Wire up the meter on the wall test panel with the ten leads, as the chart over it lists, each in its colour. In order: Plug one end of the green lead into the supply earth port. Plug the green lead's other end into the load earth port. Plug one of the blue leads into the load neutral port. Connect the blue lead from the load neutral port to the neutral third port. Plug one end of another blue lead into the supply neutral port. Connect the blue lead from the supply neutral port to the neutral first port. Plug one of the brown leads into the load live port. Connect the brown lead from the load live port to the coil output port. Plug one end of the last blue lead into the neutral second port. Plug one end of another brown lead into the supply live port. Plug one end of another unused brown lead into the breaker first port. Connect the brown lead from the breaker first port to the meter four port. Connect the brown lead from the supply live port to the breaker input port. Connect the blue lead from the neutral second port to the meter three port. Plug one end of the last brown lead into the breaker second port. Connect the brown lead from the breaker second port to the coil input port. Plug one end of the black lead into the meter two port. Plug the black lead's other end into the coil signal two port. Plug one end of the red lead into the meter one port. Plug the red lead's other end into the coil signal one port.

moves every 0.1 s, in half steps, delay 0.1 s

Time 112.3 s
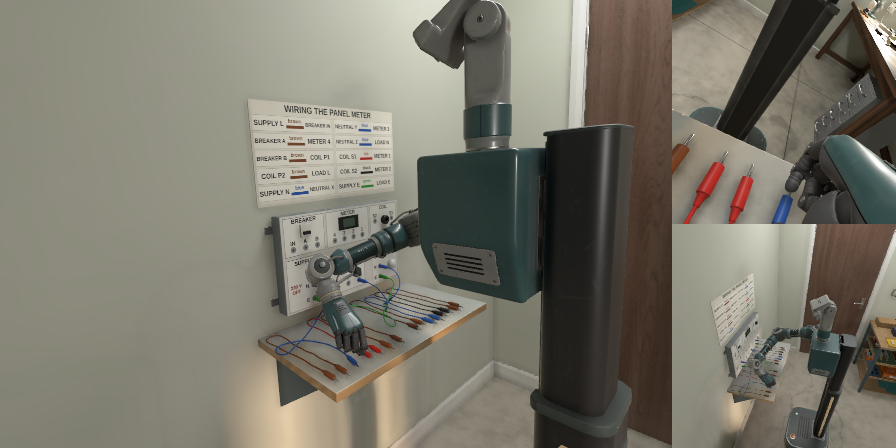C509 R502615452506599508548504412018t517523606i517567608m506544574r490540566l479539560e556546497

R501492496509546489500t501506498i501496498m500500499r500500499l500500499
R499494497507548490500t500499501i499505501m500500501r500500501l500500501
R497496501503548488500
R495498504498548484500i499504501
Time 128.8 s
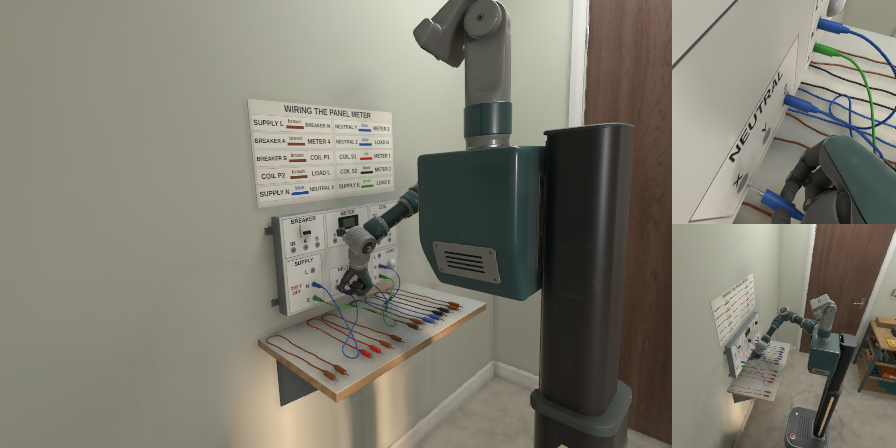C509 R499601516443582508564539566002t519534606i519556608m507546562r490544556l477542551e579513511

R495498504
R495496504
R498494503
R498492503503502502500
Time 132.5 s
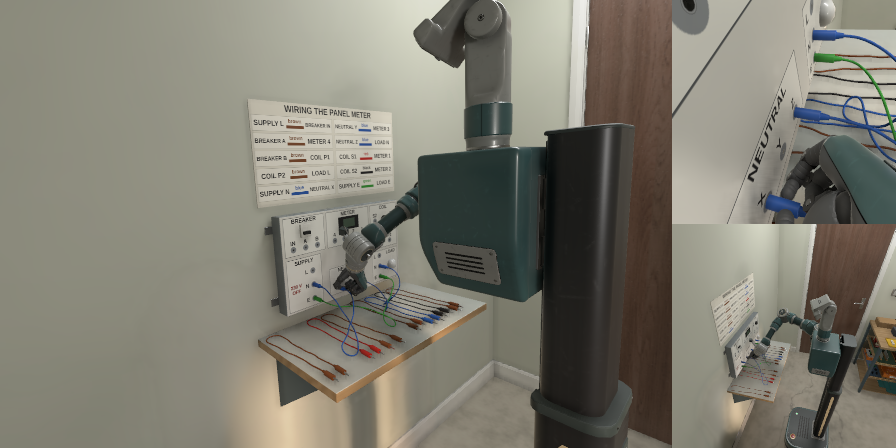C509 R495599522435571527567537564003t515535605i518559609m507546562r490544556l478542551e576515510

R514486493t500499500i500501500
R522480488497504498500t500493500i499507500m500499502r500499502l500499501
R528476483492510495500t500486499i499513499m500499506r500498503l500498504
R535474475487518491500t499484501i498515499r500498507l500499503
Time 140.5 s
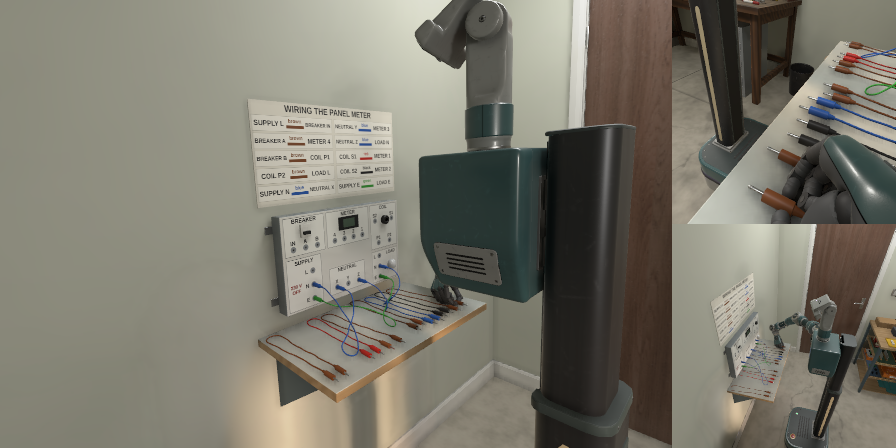C509 R596622530539586467435500424004t518533606i518559607m506543574r490540566l478539560e614534507

R502502497t499501499i500498499
R502496497t500510494i502491494m500500498r500500498l501501498
R503484495t502518489i504484489m500500497r500500497l501500497
R502470494503498499500t502519488i504483488m500500497r500500497l501500497
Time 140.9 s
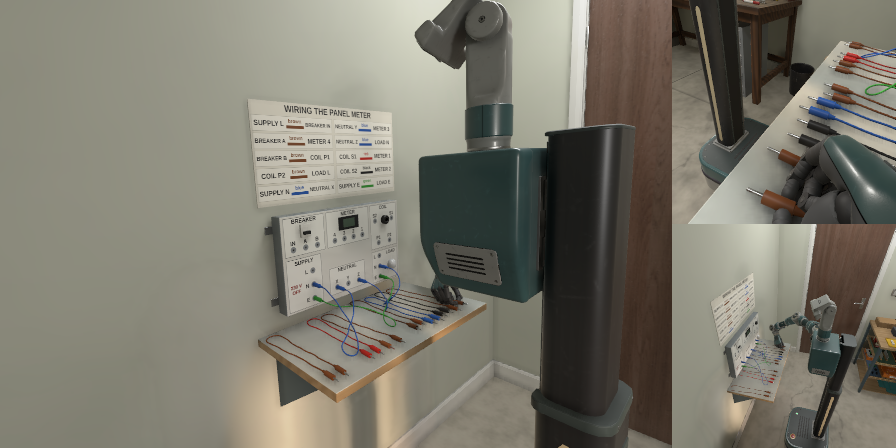C509 R596621530539586467435500424000t518535605i519557606m507543573r490540565l479539559e614534507

R500464493507494500500t502514493i503487492m500500497r500500497l501500497
R498464492513484499500t501511495i502489494m500500497r500500497e522458500
R494464491520474499500t501509497i502490496m500500497r500500497l500500498e526454498
R491464492524466499500t501509496m500500497r500500497l500500498
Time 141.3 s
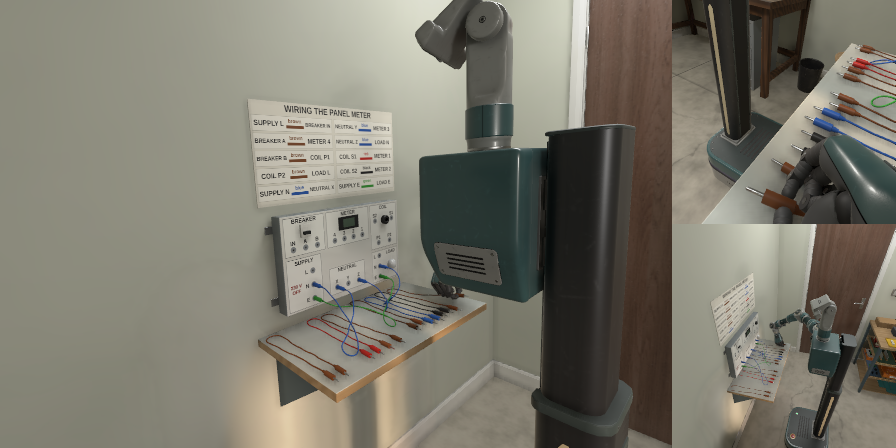C509 R596614530542588477442506419000t518536605i519557607m507543569r490540561l479539555e620526506

R492464490527460499500m500500497l500500498
R489466488526454500500m500500497r500501497l500501498
R485466490522452503500
R481466492518450505500i501490494m500501498l500501498
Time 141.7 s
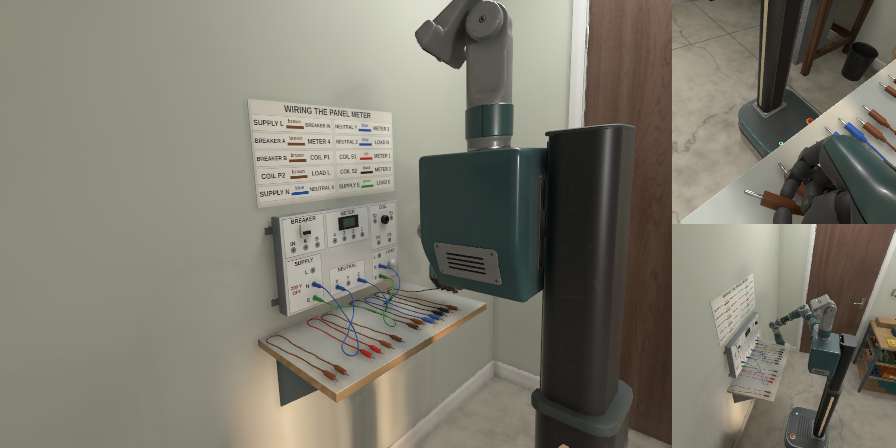C509 R594607529544589508470523407000t518535606i519557608m507543565r491540558l479540553e627518504

R478466493517448507500m500501498r499501499
R476468493516448505500
R474468495513448506500
R469468496510448507500t502509495m500501499r500502499l500501500
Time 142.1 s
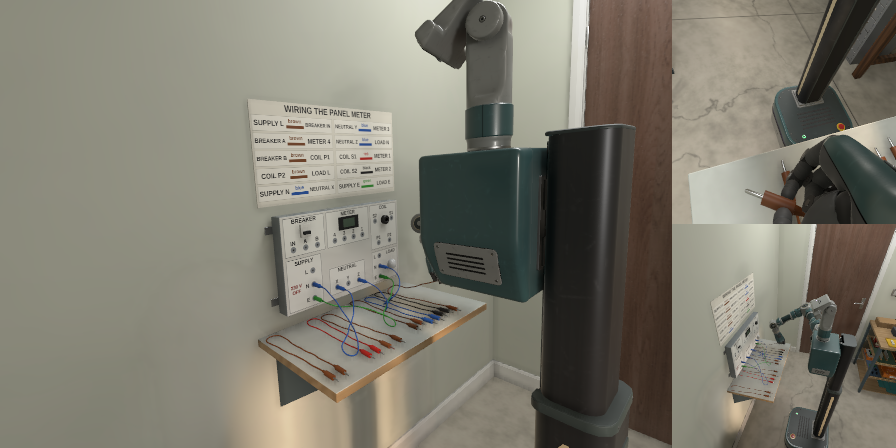C509 R588600529531589534506534406000t517535606i518557607m507544563r490541556l478541551e631514502

R467470500508446505500e497484501
R464472500507446504500
R463474502505446503500
R463476502504446501500
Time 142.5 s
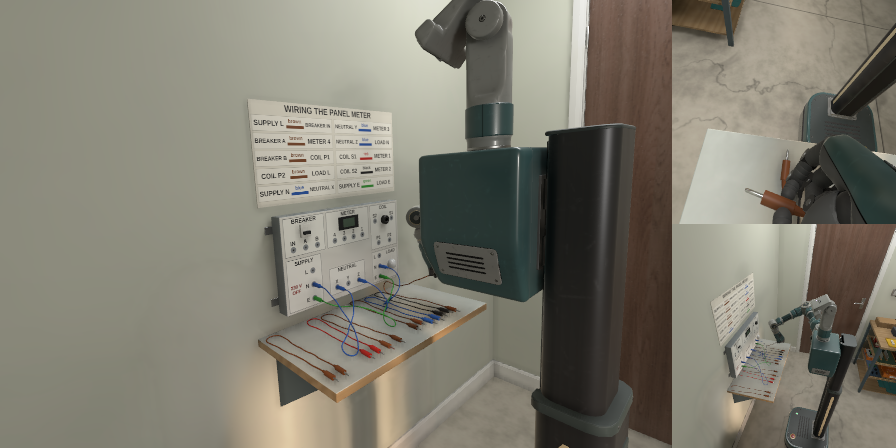C509 R580594531511587547541540418001t518535605i519557607m507545562r490543556l478542551e631511502

R461478505503446499500
R458480506504446498500
R457480507504446498500e477486509
R457482507504446498500
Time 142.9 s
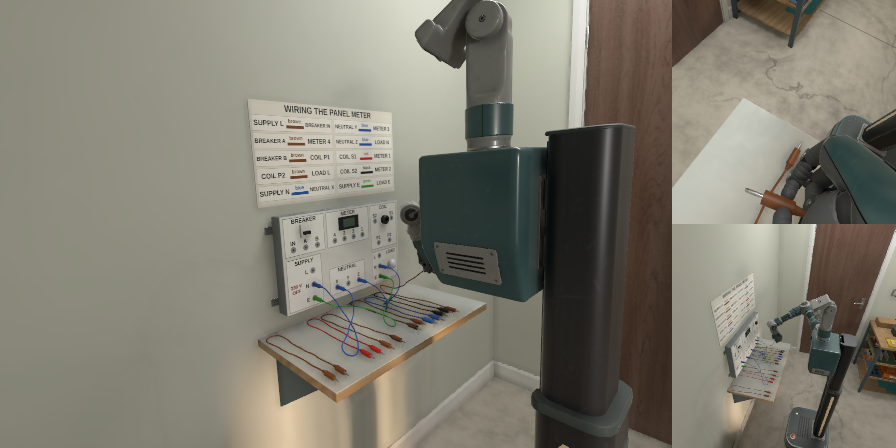C509 R571589532491586550571541442001t518535605i519557607m507545562r490543556l478542551e628510504

R457484510507446497500
R458486513508446496500
R457486517508446496500
R456488519509446497500
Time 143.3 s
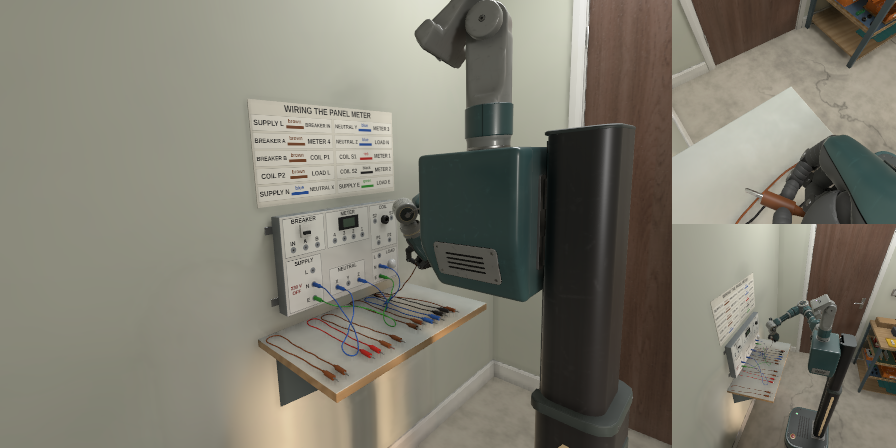C509 R560586535474585546589540477001t518535605i519557607m507545562r490543556l478542551e624507505

R458492520509446497500
R461494520511448498500
R463494524513448499500
R466494526513450499500t502511495i502489494
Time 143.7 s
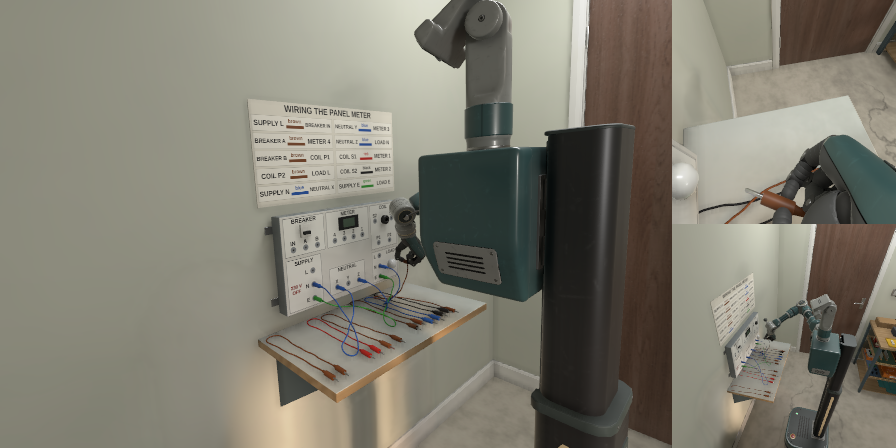C509 R551585540459583538591538517001t518535605i519557607m507545562r490543556l478542551e621507506

R469496525512454500500
R473498523511458502500t502510495i502490494
R478500522511464502500t502512494i502488493
R483500518508472503500t502514492i503486491
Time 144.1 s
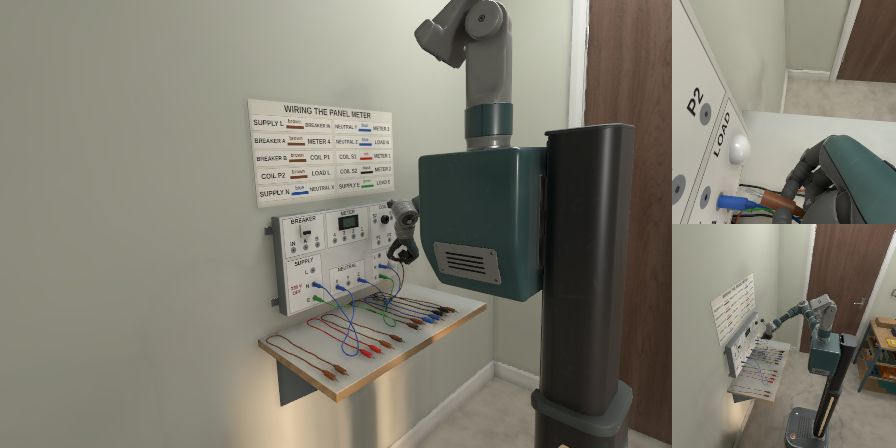C509 R544584546447580528580535549001t518535606i519557607m507545562r490543556l478542551e623507505

R488500514505480503500t502510495i500489493l500500499
R494498506503490502500
Ri500491494
Rt502510496i502491495
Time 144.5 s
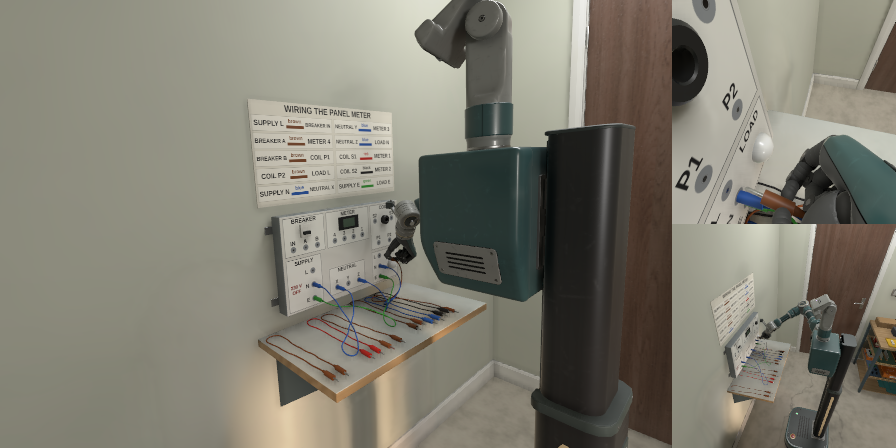C509 R542585548443579523572535560001t519535606i519557607m507545562r490543556l478542550e625508505

R499498497500500500500
hold
hold
R494500501497496498500
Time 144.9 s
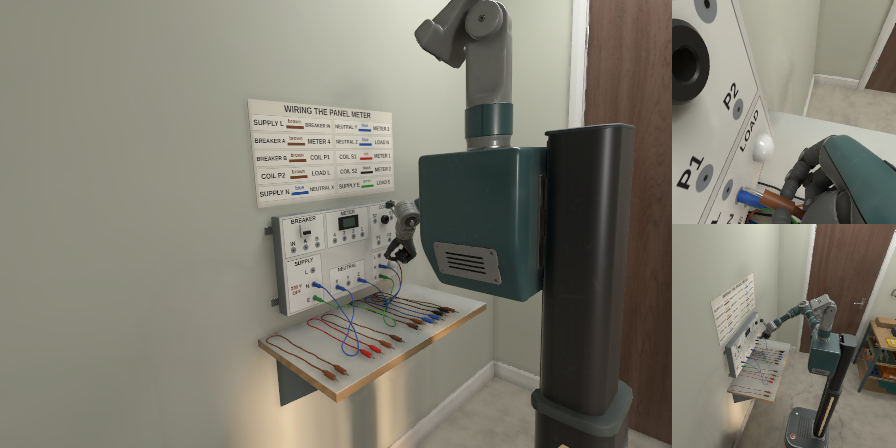C509 R542585548443579523572535560001t519535606i519557607m507545562r490543556l478542550e625508505

R489500505493492493500
R488500507491490492500
R489498505493492493500
R493498503495496497500
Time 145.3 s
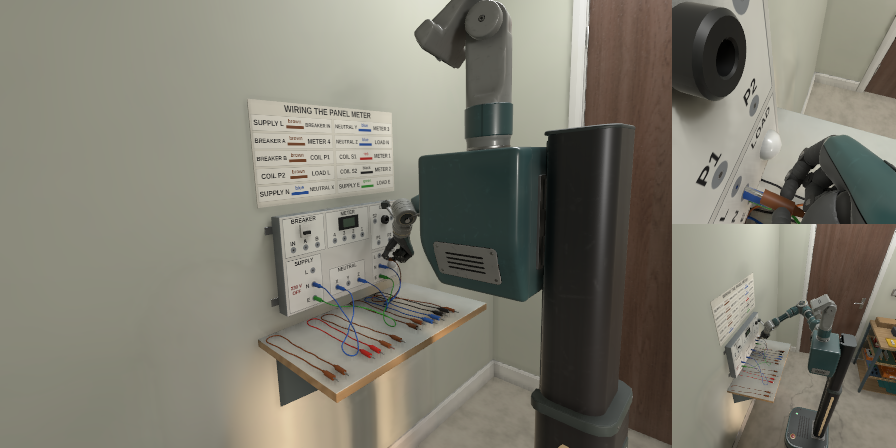C509 R540585550446582516571535562001t519535606i519557607m507545562r490543556l478542550e622507506

hold
hold
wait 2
R497500501
R496500502
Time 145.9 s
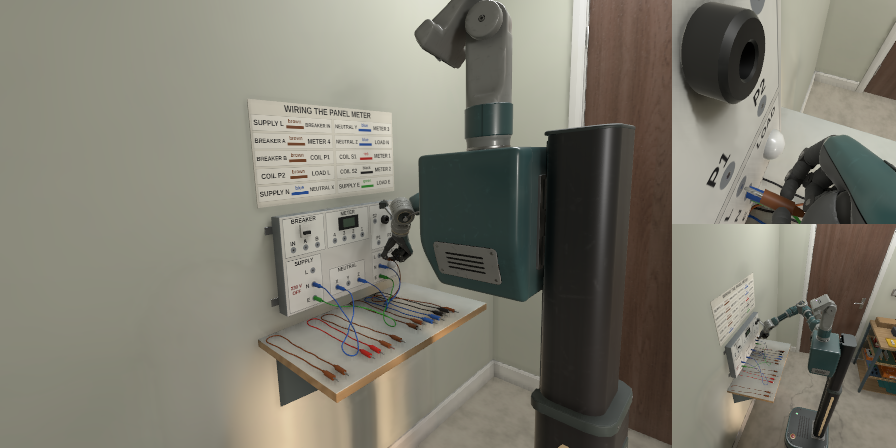C509 R539585550446583514570535562001t519535606i519557607m507545562r490543556l478542550e621507506

R496498502
R496494502
R498492503
R497492505505502503500
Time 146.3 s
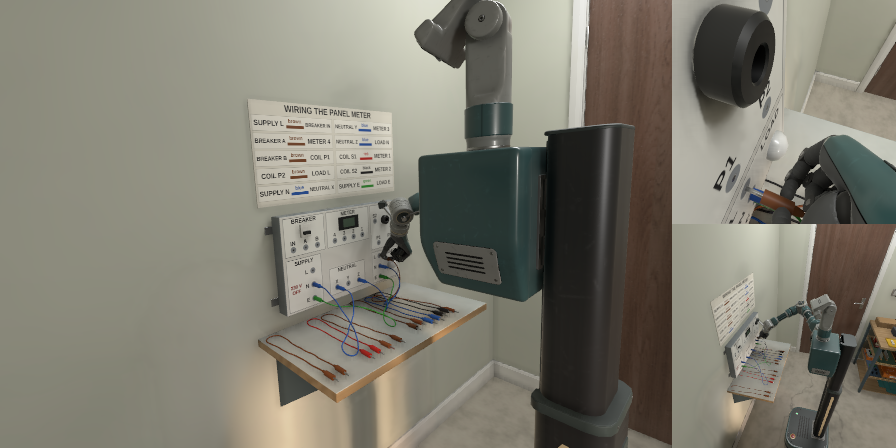C509 R538585551446583514570535562001t519535606i519557607m507545562r490543556l478542550e620507506

R495494504512506508500
R493496507517510514500t503511495i502489493l501500501
R489496509520510518500t503513493i502487491
R486494510516506513500t504516492i501484489
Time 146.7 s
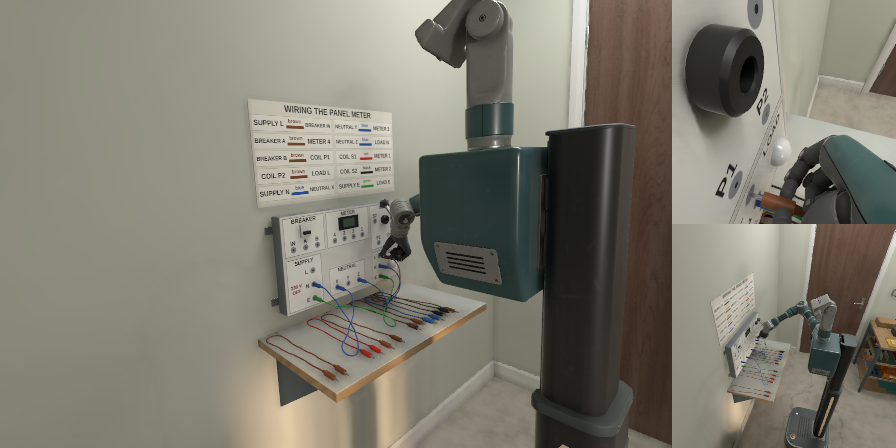C509 R538584553443579522571534562001t518535606i521557608m507545562r490543556l478542550e621508506

R483494508508502505500t502519489i499482488
R483494508t503521487i502480486
R486496507t504523485i505478484
R486494507
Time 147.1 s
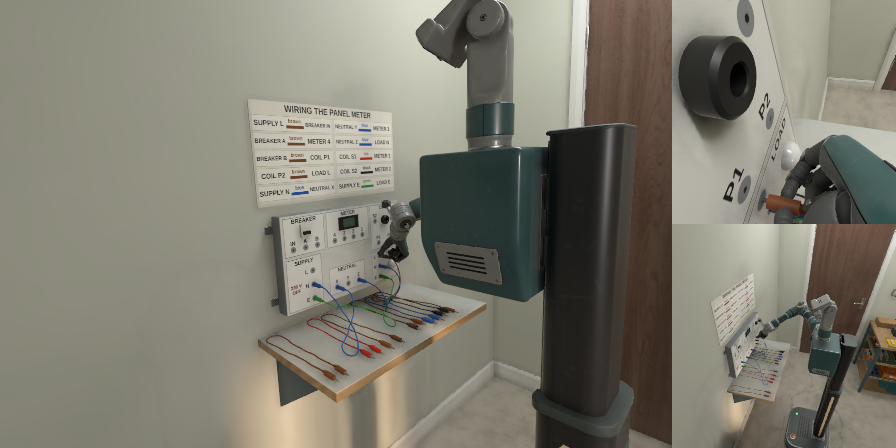C509 R536584555439574529571534562001t516536605i519558608m507545562r490543556l478542551e620509507

R483494511502500501500
R481496514
R480496516
R479496517
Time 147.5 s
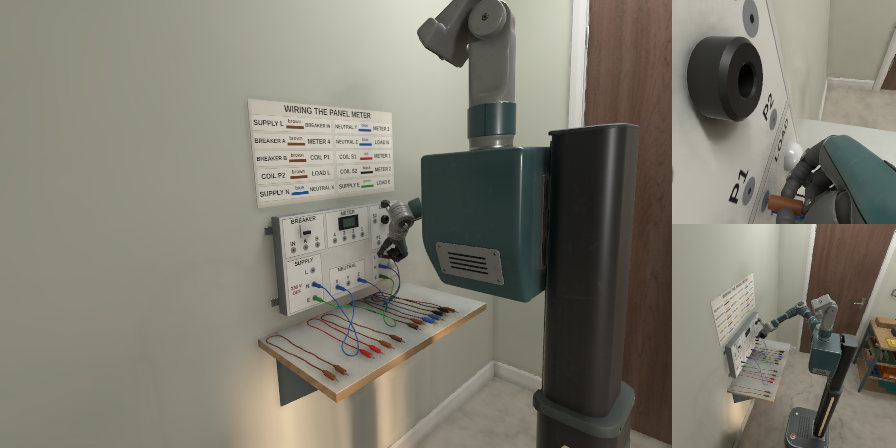C509 R535584555439574529571534561000t515536605i518558608m507545562r490543556l478542551e619509507

R477496521
hold
R485496512
R496496502
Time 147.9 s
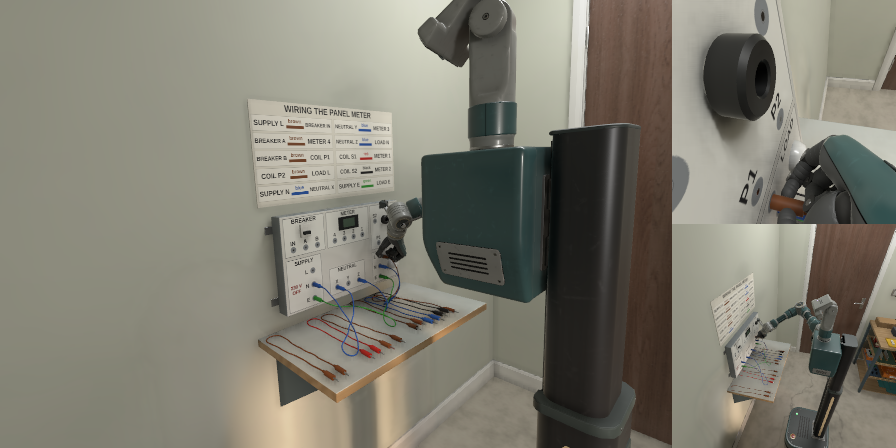C509 R534584556439574529571534561000t514536605i518558608m507545562r490543556l478542551e617509507

R506498494
R507500493
hold
hold
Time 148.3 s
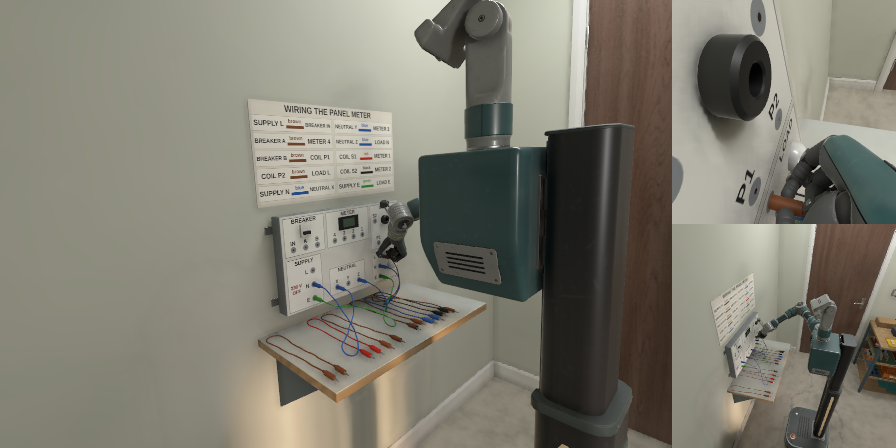C509 R534584556439573529571534562000t515536605i518558608m507545562r490543556l478542551e619509507

R499500497t505522486
R498500499t504516491i504484489m500499503r500499502l500499501
Rt502503497i501497496m500499506r500499503l500499503
R502498497t502498500i500502499m500499509r500498508l501497506
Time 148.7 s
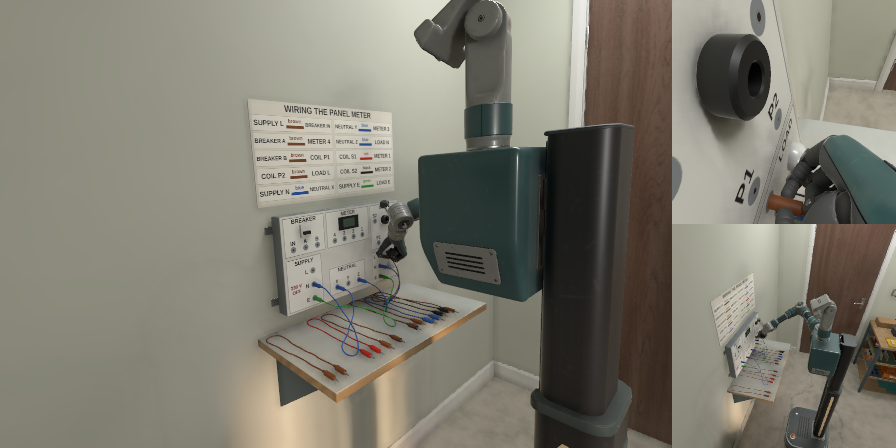C509 R534584556439574529571534562000t516536605i518557608m507545563r490543556l478541551e619509507

R508492496t502492502i499509500m500499505r500498505l501498507
R513484492500502500500t500486502i498516500m500500503r500499504
R519480486496504499500t499484500i498518500m499500503r500500503
R522478478492510497500t498489501i498510500m499500504
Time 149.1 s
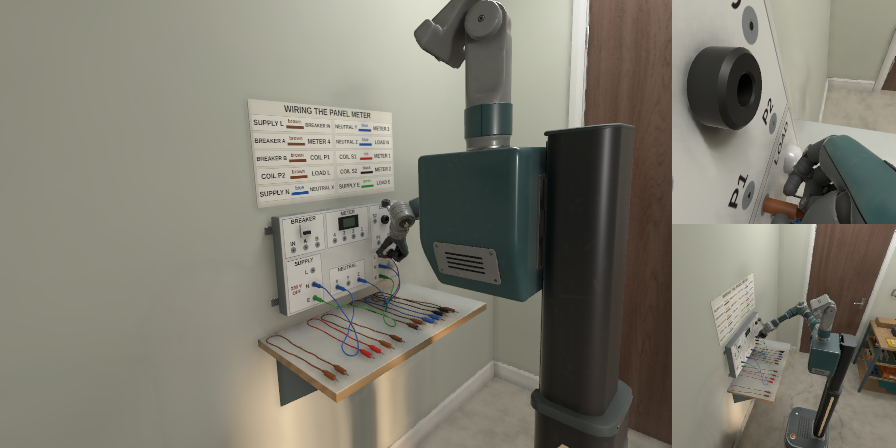C509 R536582556439574530571534561013t517528607i517567608m507544570r490540563l479539558e621509506

R526482467487516494500t499495499i499503500m500500503r500500502e508488496
R535490458481524492500t500499500e505488496
R542496451477530492500e508492496
R545502446471534493500e511496495
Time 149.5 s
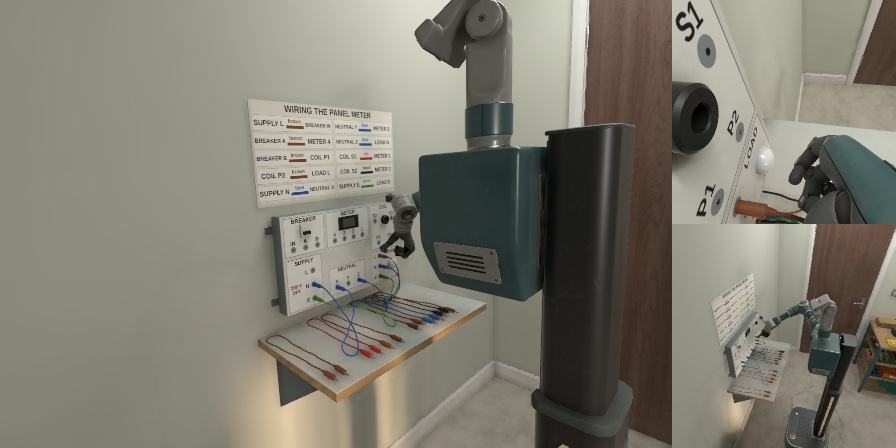C509 R543579549446579529579537549028t516518607i516577607m506544574r490541566l479539559e624507505

R549506444470538495500e514500493
R551512445472540499500e524504489
R551518448473542501500
R552522450475542505500
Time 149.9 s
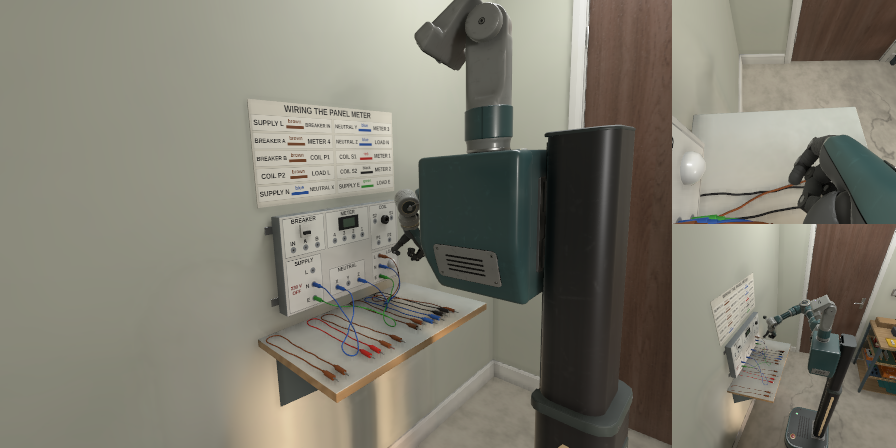C509 R554581538456586526590541517028t516517607i516576607m506544574r490541566l479539559e628507503

R551530452480544506500
R550536454482546502500
R545542458484546499500
R541548460487546494500
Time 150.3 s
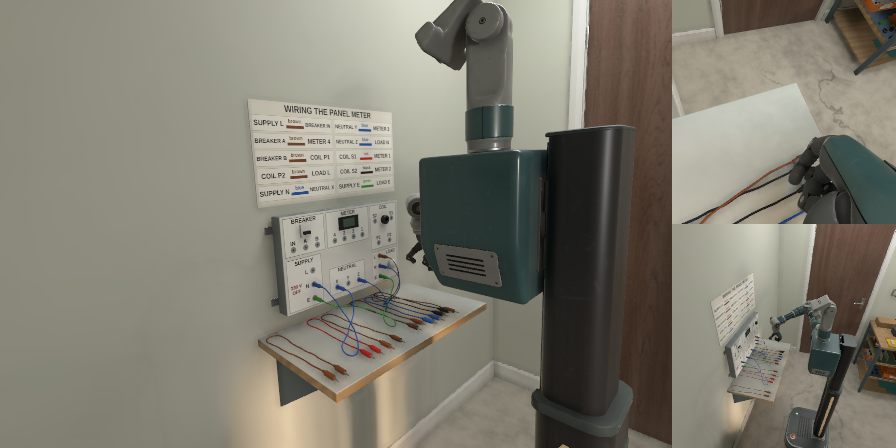C509 R565587528462589526588544480028t516517607i516576607m506544574r490541566l479539559e635510500

R536550464486544488500
R530552469484542485500
R522550478480540482500e462504521
R515546484477536480500
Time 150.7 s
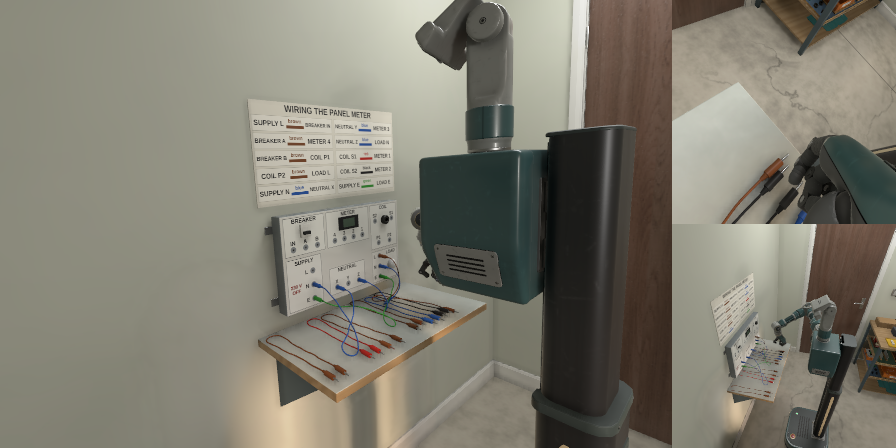C509 R574599521478594527578534448028t516517607i516576607m506544574r490541566l479539559e634513500

R509542489474530481500
R505536492474524481500
R502528494477518485500
R501520496480514487500
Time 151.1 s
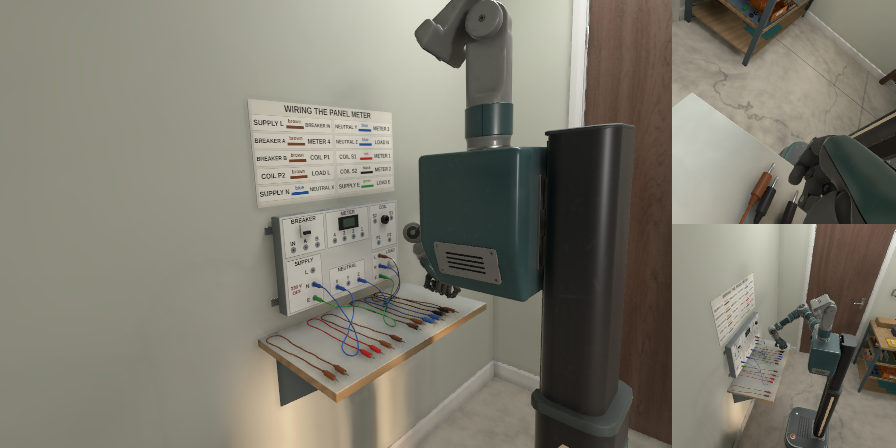C509 R577608518497599513567511426028t516517607i516576607m506544574r490541566l479539559e624515506

R499510497488508492500
hold
hold
hold
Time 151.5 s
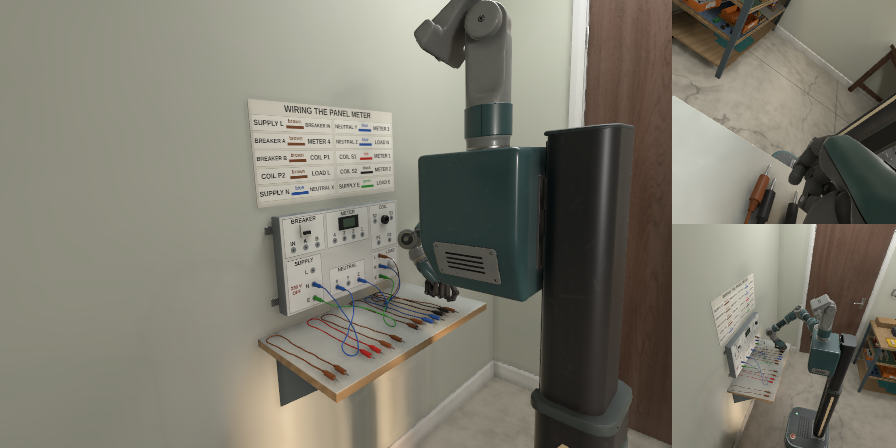C509 R578611518504600503562500421028t516517607i516576607m506544574r490541566l479539559e618518508

R508508496
R514520493499500502500
R518526490
R518526490499498502500
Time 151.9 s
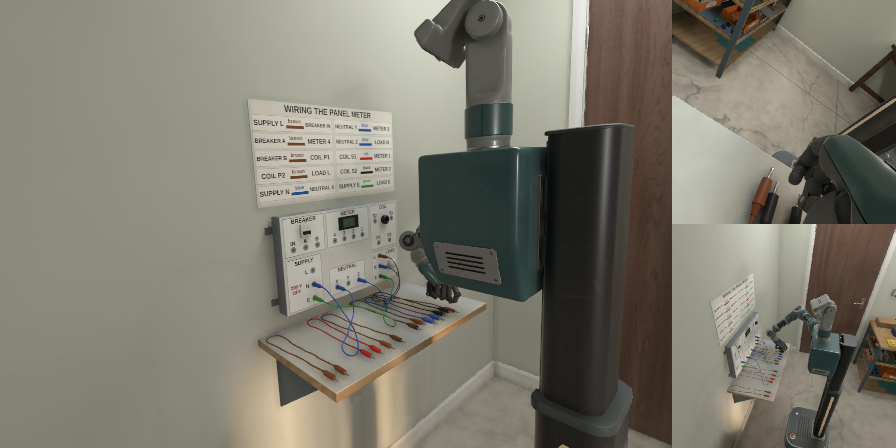C509 R579613517504600503562500421028t516517607i516576607m506544574r490541566l479539559e619519507

R513522492e511520495
R508520496
R505518496
R501514498502500501500
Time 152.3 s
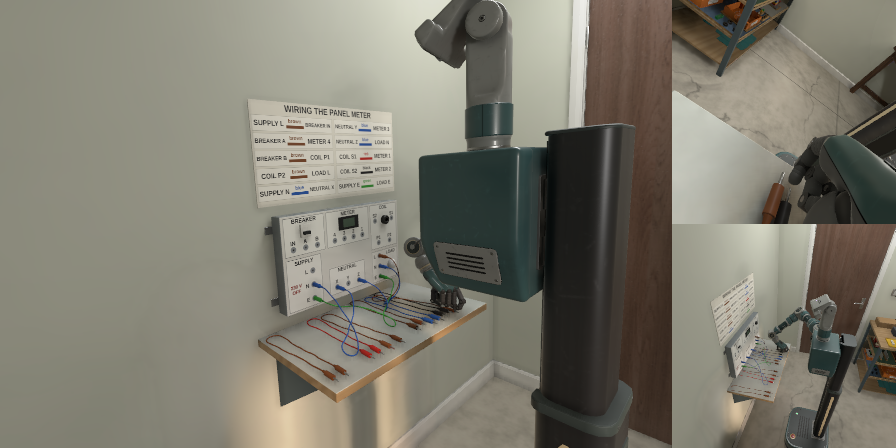C509 R582619516503600502563500422028t516517607i516576607m506544574r490541566l479539559e621522506

R503510499
R506508502
R512504508
R518502512
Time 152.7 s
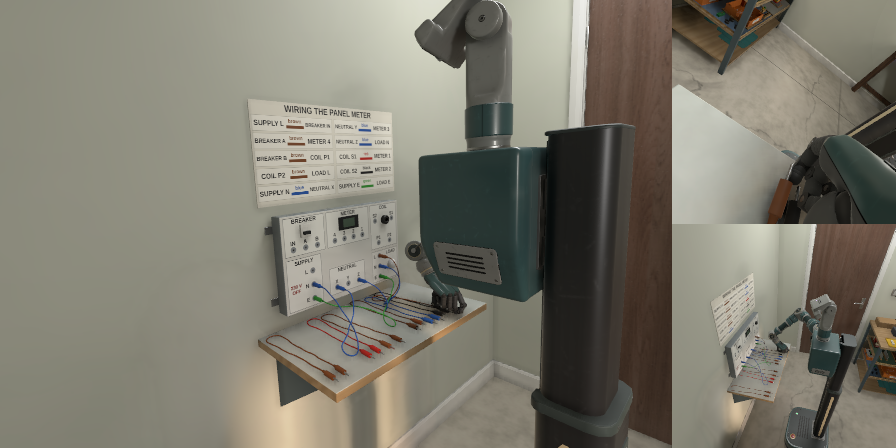C509 R583621516502600502563500422028t516518607i516576607m506544574r490541566l479539559e620523506

R523502515
R525502516
R526502519
R523498515t501503500i500497500
